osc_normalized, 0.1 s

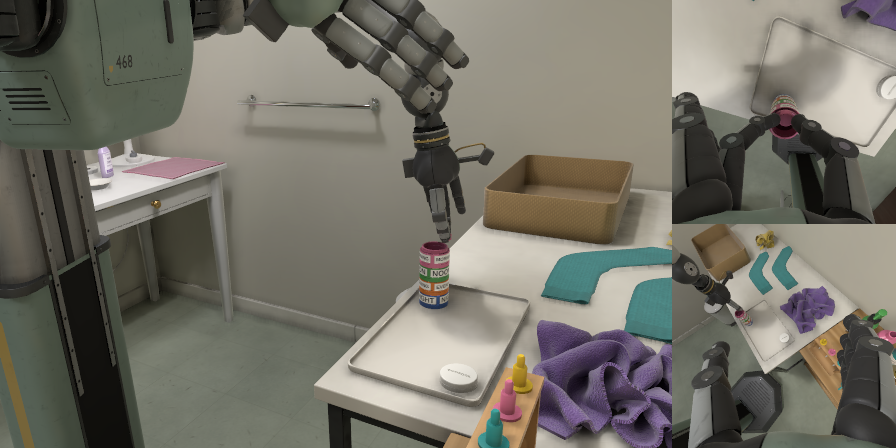R 498 -179 445, 50 56 -66, 68 -73 -10, 126, tips 0 -75 145, 23 74 147, 0 74 147, -23 74 147. L 536 208 146, 17 -1 -99, -2 -100 1, 12, tips 0 18 145, 23 -95 136, 0 -12 147, -23 -91 138. Camera 584 -709 473, -24 91 -33, 97 24 -4

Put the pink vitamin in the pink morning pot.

[0.000, 0.000, 0.000, 0.000, 0.000, 0.000, -1.00, 0.000, 0.000, 0.000, 0.000, 0.000, 0.000, 0.000, 0.000, 0.000, 0.000, 0.000, 0.000, -0.024, -0.004, -0.013, 0.000, 0.000, 0.000, 1.00, 0.000, 0.006, -0.001, 0.000, 0.000, 0.007, 0.000, 0.000, 0.000, 0.000, 0.000, 0.000]
